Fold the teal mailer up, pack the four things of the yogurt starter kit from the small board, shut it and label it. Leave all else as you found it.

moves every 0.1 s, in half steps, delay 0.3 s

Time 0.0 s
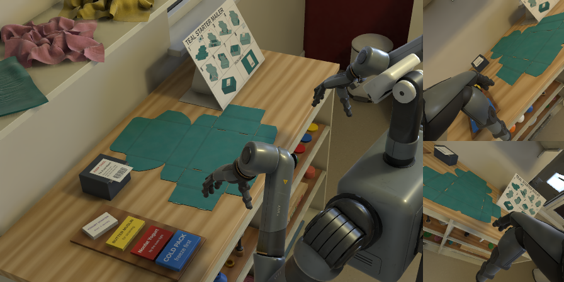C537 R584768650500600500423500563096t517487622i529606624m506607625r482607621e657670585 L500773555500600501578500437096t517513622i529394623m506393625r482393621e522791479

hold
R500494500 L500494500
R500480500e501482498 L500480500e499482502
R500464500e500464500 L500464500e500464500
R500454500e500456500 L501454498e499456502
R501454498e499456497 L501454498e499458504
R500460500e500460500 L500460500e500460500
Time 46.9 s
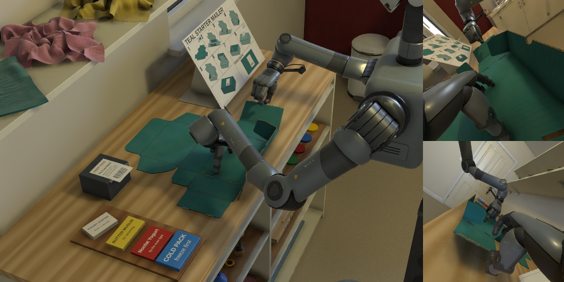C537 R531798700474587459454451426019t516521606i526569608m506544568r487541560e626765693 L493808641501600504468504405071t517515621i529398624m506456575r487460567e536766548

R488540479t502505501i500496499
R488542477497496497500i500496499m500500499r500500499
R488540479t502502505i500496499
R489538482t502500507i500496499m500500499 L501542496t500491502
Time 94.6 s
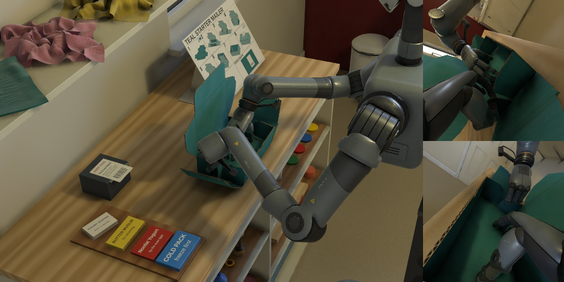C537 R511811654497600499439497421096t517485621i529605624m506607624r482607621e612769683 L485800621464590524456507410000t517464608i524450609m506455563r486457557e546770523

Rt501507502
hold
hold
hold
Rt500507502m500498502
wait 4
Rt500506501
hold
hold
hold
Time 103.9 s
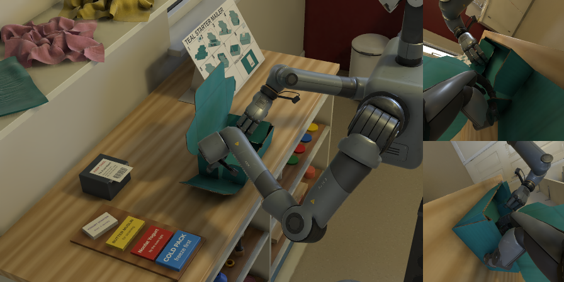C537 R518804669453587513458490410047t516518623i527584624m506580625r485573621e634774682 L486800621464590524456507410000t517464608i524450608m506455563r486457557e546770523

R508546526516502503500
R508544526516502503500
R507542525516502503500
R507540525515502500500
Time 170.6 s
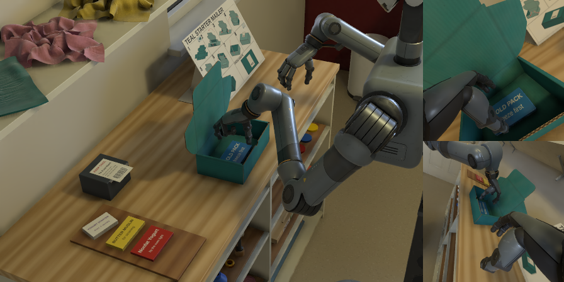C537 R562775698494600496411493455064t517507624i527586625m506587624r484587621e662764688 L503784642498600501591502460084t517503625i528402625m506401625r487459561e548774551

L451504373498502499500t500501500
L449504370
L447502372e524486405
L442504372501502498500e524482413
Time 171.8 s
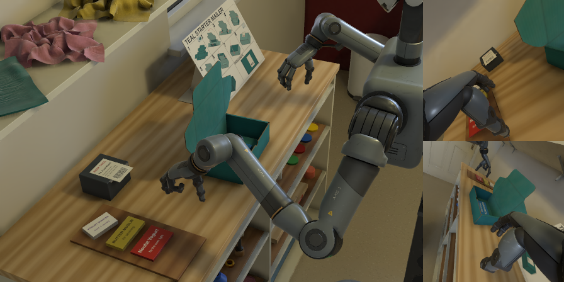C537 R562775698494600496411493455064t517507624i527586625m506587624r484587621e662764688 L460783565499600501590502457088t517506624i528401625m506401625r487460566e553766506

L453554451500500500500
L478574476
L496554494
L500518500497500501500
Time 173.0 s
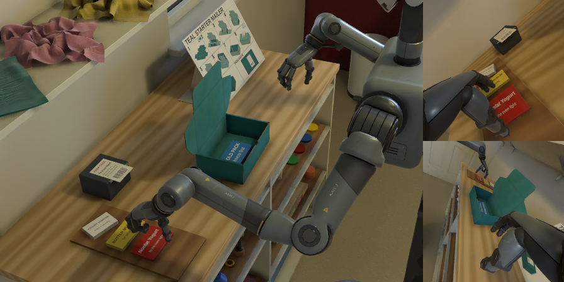C537 R562775698494600496411493455064t517507624i527586625m506587624r484587621e662764688 L444798548498600501590502456088t517506624i528401625m506401625r487460566e550765507

L500522500
L500516500
L502514501
L502512501
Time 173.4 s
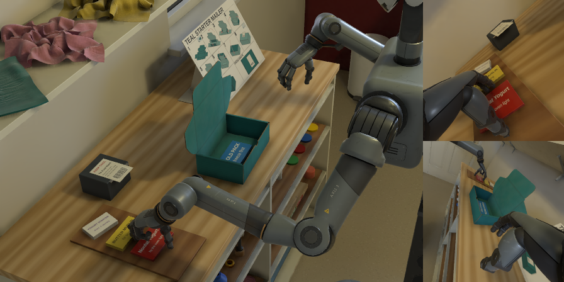C537 R562775698494600496411493455064t517507624i527586625m506587624r484587621e662764688 L444806549498600501590502457088t517506624i528401625m506401625r487460566e551766508

L500510500
hold
Lm500499501
hold
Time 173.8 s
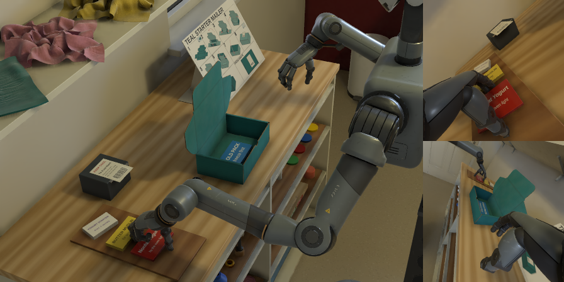C537 R562775698494600496411493455064t517507624i527586625m506587624r484587621e662764688 L444806549497600501590503457088t517506624i528401625m506401624r487460566e551767508

hold
L500506500t500497500i500502500m500501500
Lt500494501m500504500
L500504500t500488502i500505501m500507500r500500497
L502498501t501482502i500507501m500510500
L500468500r500500497
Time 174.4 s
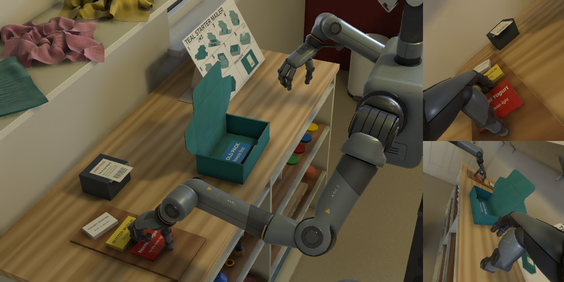C537 R562775698494600496411493455064t517507624i527586625m506587624r484587621e662764688 L444806549497600501590503457086t517505624i528403625m506402624r487460566e551767508

L499432502t501487500i500505500m500505500r500500497
L509410511i500505500m500506500r500500497
L526410525i500506500m500507500r500500497
L549434549500498500500t500490500i500506500m500508500r500500497
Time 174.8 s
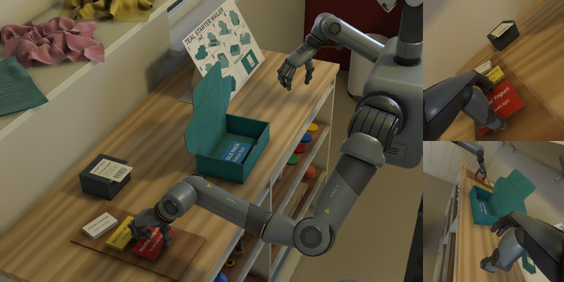C537 R562775698494600496411493455064t517507624i527586625m506587624r484587621e662764688 L444796549498600501590503456071t517495625i528408626m506408624r487460562e550765507

L568462568t500488500i500506500
L581482581r500499498
L586490586
L589490589501498498500
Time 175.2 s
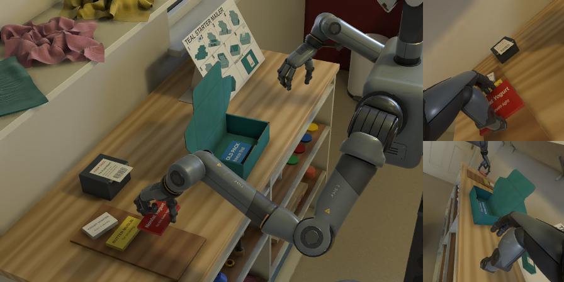C537 R562775698494600496411493455064t517507624i527586625m506587624r484587621e662764688 L454784559497600501590503457070t517496625i528409625m506409625r487460559e552765506

L590490592t501487499i500506500m500507499r500499499
L586490599
L578492605500500500500
L564496613
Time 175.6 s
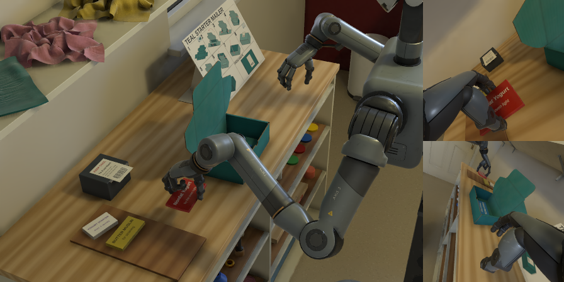C537 R562775698494600496411493455064t517507624i527586625m506587624r484587621e662764688 L476782581498600501591502458070t516495624i528409625m506410624r487459557e556771510

L554498618
L549498621501498498500
L546500620
L544500617502500501500
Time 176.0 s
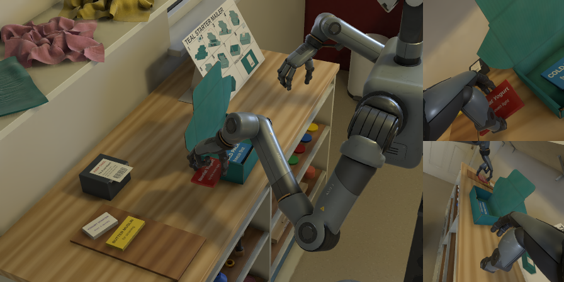C537 R562775698494600496411493455064t517507624i527586625m506587624r484587621e662764688 L489781606498600500591502459070t516496624i528409625m506410624r487458557e553774523

L545500613
L543502608e484492581
L539512601e491488575
L530542577e506498548
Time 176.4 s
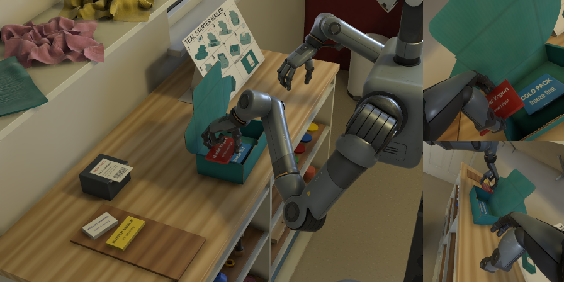C537 R562775698494600496411493455064t517507624i527586625m506587624r484587621e662764688 L499782632499600501591501459070t516496624i528409625m506410624r487458557e548775542

L520572550502500501500e515506519
L507588523
L501584504
L499562496
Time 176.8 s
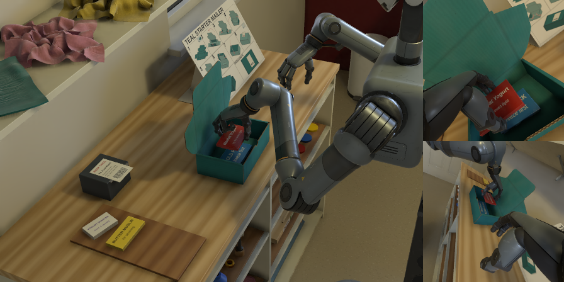C537 R562775698494600496411493455064t517507624i527586625m506587624r484587621e662764688 L505793648499600500592501460070t516496624i528409625m506410624r487458557e548774554

L499534497
L501516498
L501508498
hold
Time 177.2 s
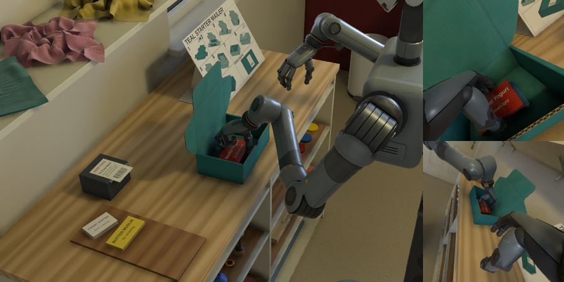C537 R562775698494600496411493455064t517507624i527586625m506587624r484587621e662764688 L505804648499600501592502460070t516496624i528409625m506410624r487458557e551776551

hold
L500502500
hold
Lt500489501i500505501m500506500r500499500
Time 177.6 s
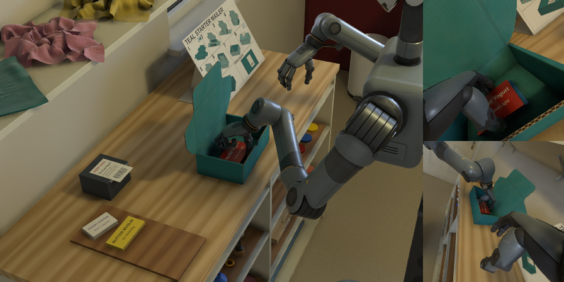C537 R562775698494600496411493455064t517507624i527586625m506587624r484587621e662764688 L505805648498600501592502460070t516496624i528409625m506409624r487458557e551777551

Lt500496500i500502500m500502500
Lt500501500i500499500m500499500r500501500
Lt500501500m500499500r500501500
Lt500501500i500498500m500498500
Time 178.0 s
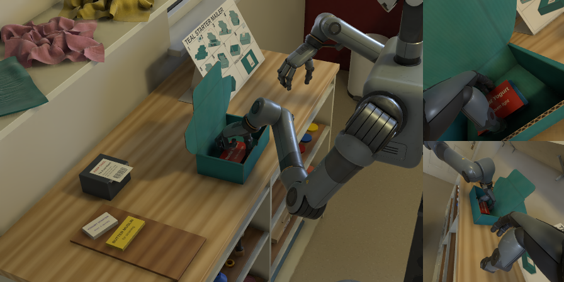C537 R562775698494600496411493455064t517507624i527586625m506587624r484587621e662764688 L505805648498600501592502460071t516496624i528409625m506409624r486458557e551777551

Lt500502500i500497500m500498500
Lt500506500i501494500m500495500r500500502
Lt501506500m500495500r500501505
Li500498500r500501505
Lr500501506
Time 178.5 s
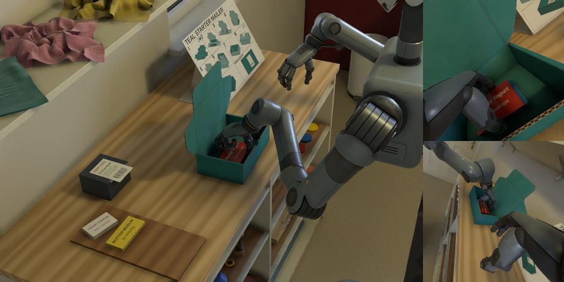C537 R562775698494600496411493455064t517507624i527586625m506587624r484587621e662764688 L505805648499600501592502460082t516502624i528403625m506404624r487459558e552777551

L500494500r500500505
L501460498r500500504
L501424496t500497500i500502500m500504501
L496408486t500495500i500504500m500506501e478486510
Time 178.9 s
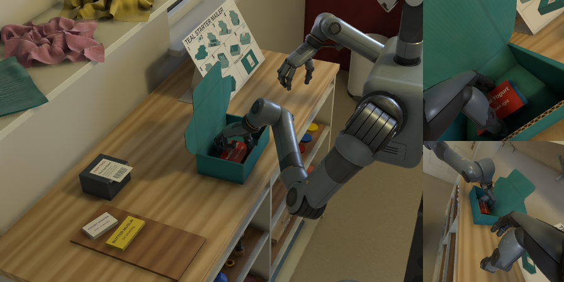C537 R562775698494600496411493455064t517507624i527586625m506587624r484587621e662764688 L505804647499600501592502460086t517505624i528402625m506402624r487460565e551777551

L491410470t500495500i500504500e475486500
L476436438t500495500i500504500m500505500
L465466407498500499500t500496500i500504500
L458488388i500504500
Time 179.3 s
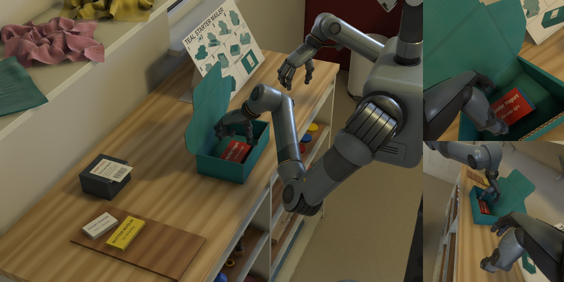C537 R562775698494600496411493455064t517507624i527586625m506587624r484587621e662764688 L504786644498600501591502460077t517500624i528406625m506407625r487460566e548774552

L454500382t500496500i500501500m500502500
L453504380498502499500t500499500i500501500m500501500
L453502380
L449502378m500499500e524486411
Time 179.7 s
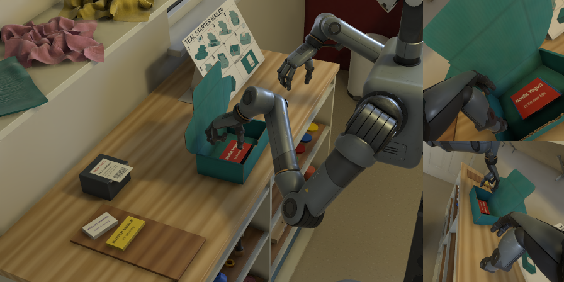C537 R562775698494600496411493455064t517507624i527586625m506587624r484587621e662764688 L495782621498600501591502459069t517496624i528410625m506411625r487460566e549775536

L442504379501502498500
L426504390
L409506405498500499500
L392506423
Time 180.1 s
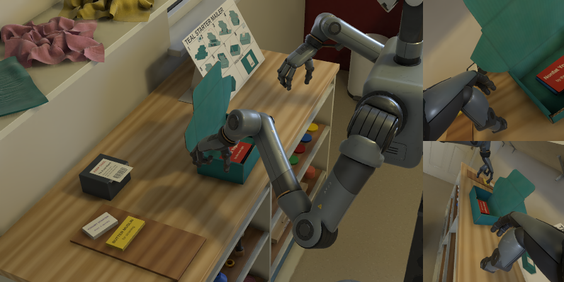C537 R562775698494600496411493455064t517507624i527586625m506587624r484587621e662764688 L482783591499600501590502457069t517495624i527410625m506410625r487460566e555773516

L384506437497502501500
L382504443
L386504444
L389502447500500500500
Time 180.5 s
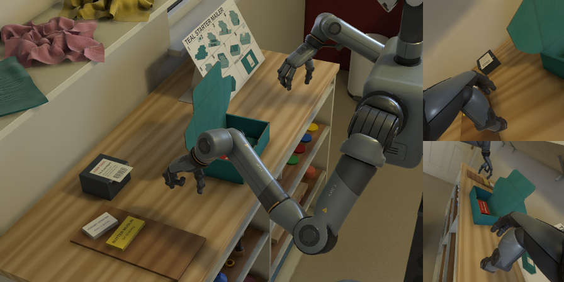C537 R562775698494600496411493455064t517507624i527586625m506587624r484587621e662764688 L462784576499600501590501456069t517495624i527410625m506410625r487460566e549767512

L393504449500502500500
L400514453499502502500
L412528459
L443554473
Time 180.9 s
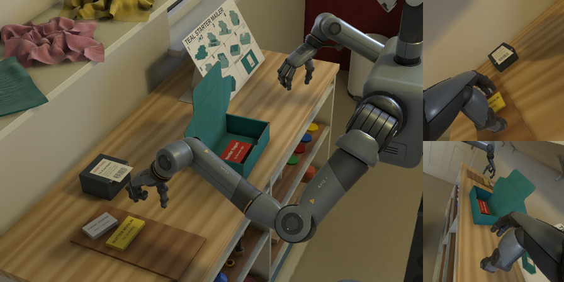C537 R562775698494600496411493455064t517507624i527586625m506587624r484587621e662764688 L437784564500600501589501455069t517495624i527410625m506410625r487460566e537759515

L476572488
L496552499
hold
hold
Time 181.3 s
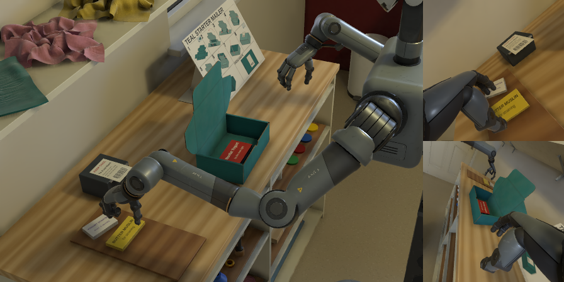C537 R562775698494600496411493455064t517507624i527586625m506587624r484587621e662764688 L424796558500600501589501455069t517495624i527410625m506410625r487460566e531755521

hold
L500502500
L500502500
L501508503
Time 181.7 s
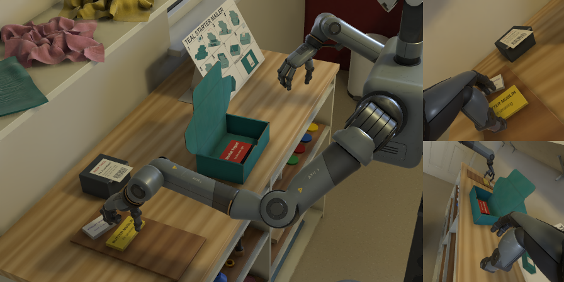C537 R562775698494600496411493455064t517507624i527586625m506587624r484587621e662764688 L424797558499600501589502455069t517495624i527410625m506410625r487460566e531756522

L503518503500498500500
L501528503500496500500
L499536502
L500536500
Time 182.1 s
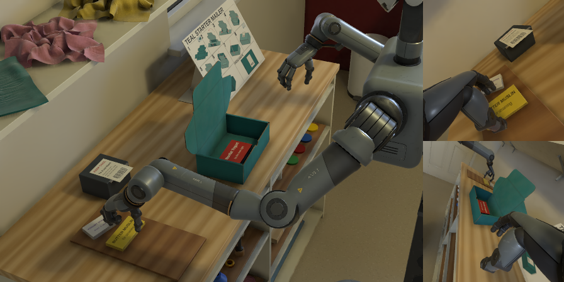C537 R562775698494600496411493455064t517507624i527586625m506587624r484587621e662764688 L424800559499600501590501456069t517495624i527410625m506410625r487460566e532757522

L501528498
L503520499
L503516499
hold
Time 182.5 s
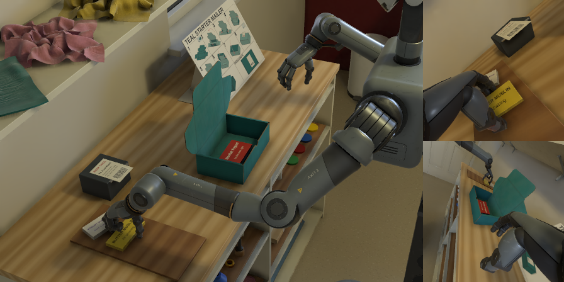C537 R562775698494600496411493455064t517507624i527586625m506587624r484587621e662764688 L424806559498600501590502457068t517496624i527411625m506411624r487460566e532758524

L501512498t500501500
hold
Lt500501500
L503512499t500501500
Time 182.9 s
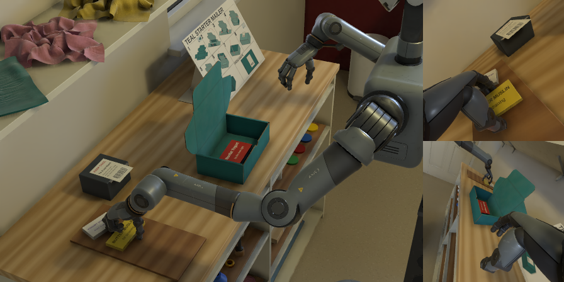C537 R562775698494600496411493455064t517507624i527586625m506587624r484587621e662764688 L424806559498600501590502457068t517495624i527411625m506411624r487460566e532758524

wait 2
L503508499t500499500m500501500
L501506498t500493500i500502500m500504500r500500499
Lt500487500i500506500m500507500r500500497
L501500498t501483499i499508500m500509499
L500470500t501483499i499508500m500509499r500500497
L501434503t501486499i499509500m500509499r500500497
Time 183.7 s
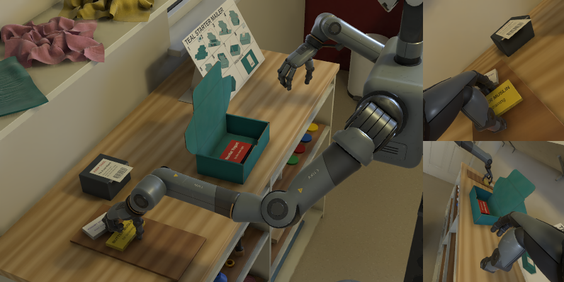C537 R562775698494600496411493455064t517507624i527586625m506587624r484587621e662764688 L424806559499600501590502457060t517490624i527414625m506415625r487460564e532758524

L513412506t501487498i499509499m500510499r500500497
L529414514t501486498i499509499r500500497
L556436528r500500497
L581462541500498500500t501484498
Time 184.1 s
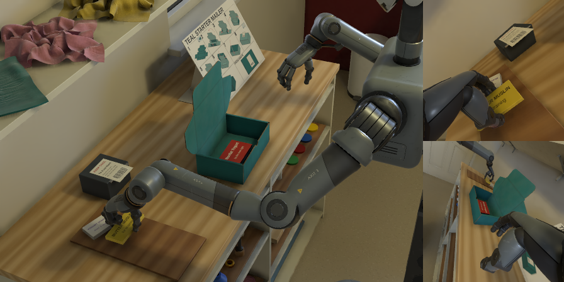C537 R562775698494600496411493455064t517507624i527586625m506587624r484587621e662764688 L425794559499600501590502457053t517486624i527417625m506417624r487460561e532757521

L599482546r500499498
L607490551
L611492553
L613492555r500499499
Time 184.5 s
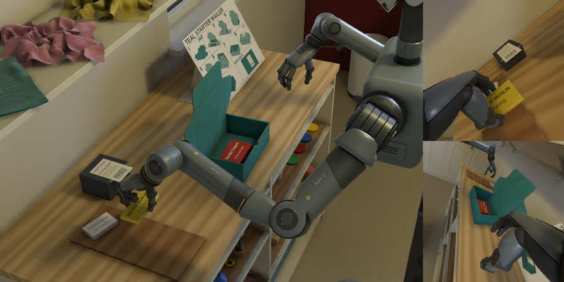C537 R562775698494600496411493455064t517507624i527586625m506587624r484587621e662764688 L444784568498600500591502458053t517487624i527418625m506418624r487459558e540762515

L614494556501500498500
L613494560501498498500
L605494572
L594494587501500498500
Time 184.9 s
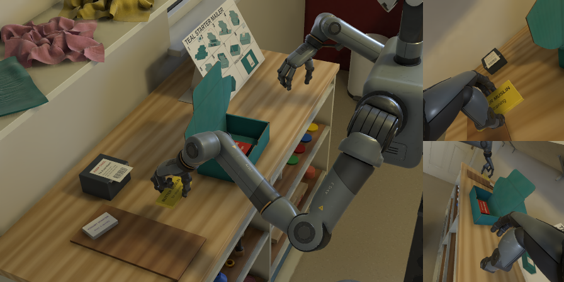C537 R562775698494600496411493455064t517507624i527586625m506587624r484587621e662764688 L465783579498600500591502458053t517487624i527418625m506418624r487458557e551769512

L574498604
L556500615501500498500
L548500618
L545500615500500500500e470504581
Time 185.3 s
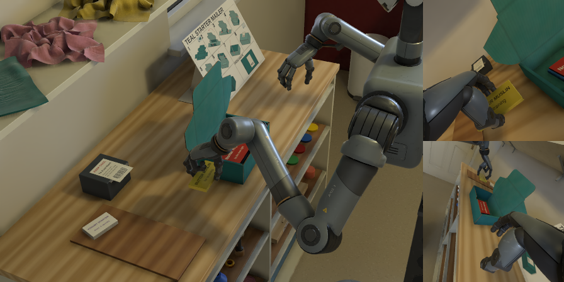C537 R562775698494600496411493455064t517507624i527586625m506587624r484587621e662764688 L486782597498600500591502459053t517487624i527418625m506418624r487458557e554774519

L544500611e474500580
L543500608e481496584
L542502606502500501500e490494583
L538510598e496492577
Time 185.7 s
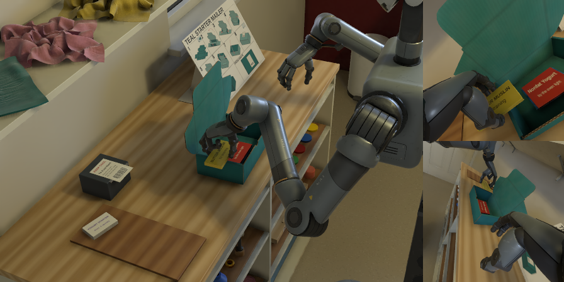C537 R562775698494600496411493455064t517507624i527586625m506587624r484587621e662764688 L496782623499600500591501459053t517487624i527418625m506418624r487458557e548775537

L529534579e504498552
L520562555e512504527
L510578526e516510501
L503580505
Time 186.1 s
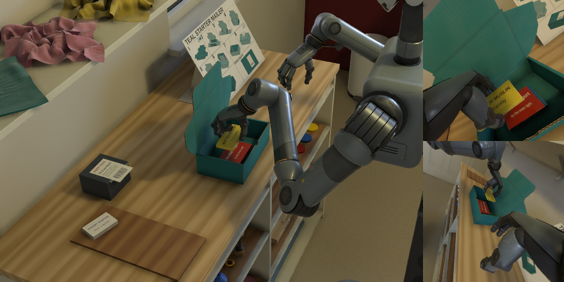C537 R562775698494600496411493455064t517507624i527586625m506587624r484587621e662764688 L504787645499600500591501460053t517487624i527418625m506418624r487458557e547774553

L499558497
L501534498
L501516498
L501510498
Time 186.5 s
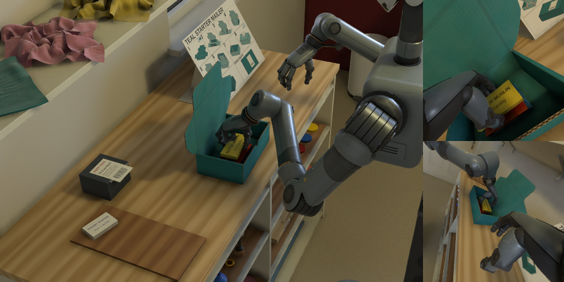C537 R562775698494600496411493455064t517507624i527586625m506587624r484587621e662764688 L505802648499600500591501460053t517487624i527418625m506418624r487458557e550776552

hold
hold
hold
L499508497
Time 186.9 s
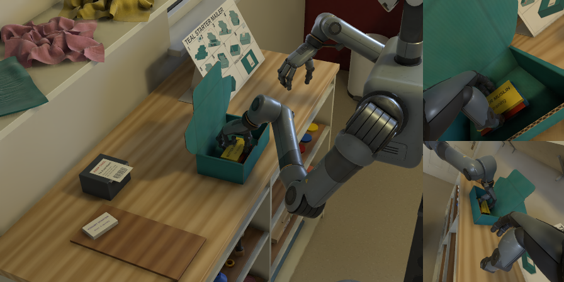C537 R562775698494600496411493455064t517507624i527586625m506587624r484587621e662764688 L505802648499600501591501460052t516486623i527417625m506418624r487458557e551776552

L499506497t501489499i500505500m500506499r500499500
Lt500496500i500502500m500502500r500499500
Lt500501500i500499500m500499500r500501500
Lt500501500i500499500m500499500r500501500
Lt500502500i500498500m500498500
Lt500502500i500498500
Lt500507500i500495500m500494500r500500502
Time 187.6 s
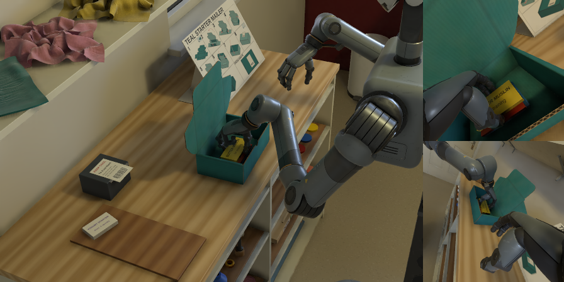C537 R562775698494600496411493455064t517507624i527586625m506587624r484587621e662764688 L505802648499600501591501460056t516489623i527416625m506416624r487458557e551776552

Lt501510500i500495500m500491500r500501505
Lt501509500m500490500r500502506
Lt501506500i500499500m500498500r500501506
L501492498t500501500m500502500r500500505
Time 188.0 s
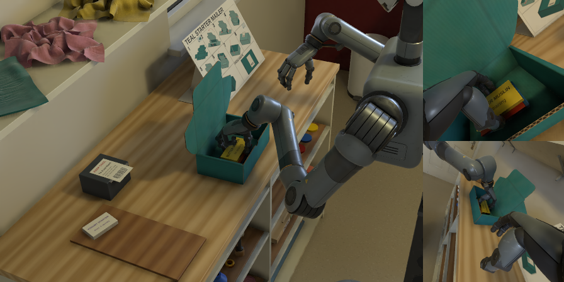C537 R562775698494600496411493455064t517507624i527586625m506587624r484587621e662764688 L505803648499600501591502460067t516495624i527411625m506411624r487459559e551776551

L501460498t500498500
L499426496t500498500i500499500m500500501r500500502
L493410481t500499500m500499500
L486416460500502500500i500499500e477488486
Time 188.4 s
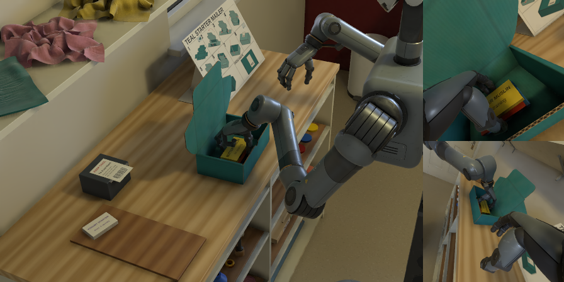C537 R562775698494600496411493455064t517507624i527586625m506587624r484587621e662764688 L505800647499600501591501460073t517499623i528410625m506409624r487459566e550776552

L473448426498504499500
L461478399498508499500
L455496385499508497500
L454500380501508498500
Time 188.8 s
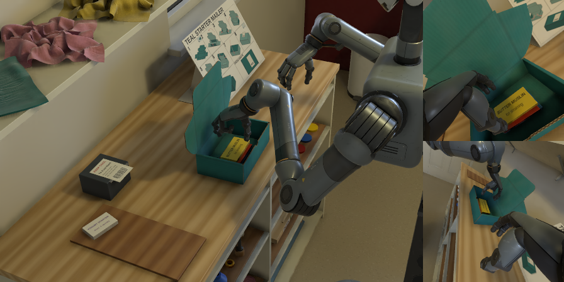C537 R562775698494600496411493455064t517507624i527586625m506587624r484587621e662764688 L501783635498600500590502457073t517498623i528409625m506408624r487460567e547774548

L455502378500510500500
L453504378498510499500
L446504380498508499500
L437504383498508499500
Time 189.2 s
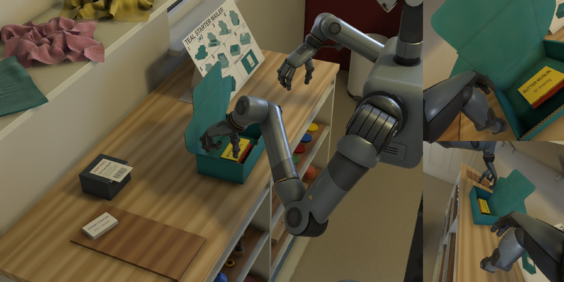C537 R562775698494600496411493455064t517507624i527586625m506587624r484587621e662764688 L492783612499600501587502452073t517498623i528409625m506408624r487460567e551774527

L415504397498510499500
L397502416500512500500
L383502433500510500500
L377502444500510500500
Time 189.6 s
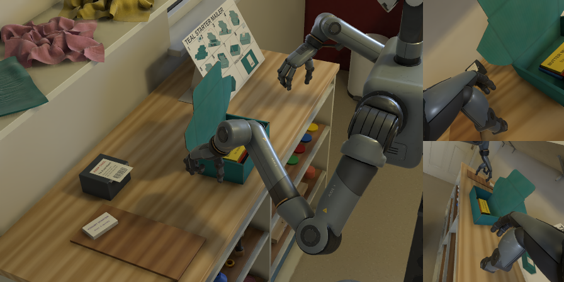C537 R562775697494600496411493455064t517507624i527586625m506587624r484587621e662764688 L474783584499600500583501444073t517498623i528409625m506408624r487460567e554770511

L378502448500510500500
L382502449498510499500
L386500451497508501500
L389502452499508502500
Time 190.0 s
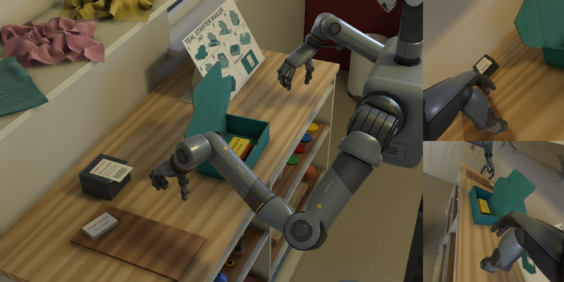C537 R562775698494600496411493455064t517507624i527586625m506587624r484587621e662764688 L448783572500600501578501437073t517498623i528409625m506408624r487460567e542762511

L396512456499508502500
L409526462499508502500
L443552475
L476570488497502501500
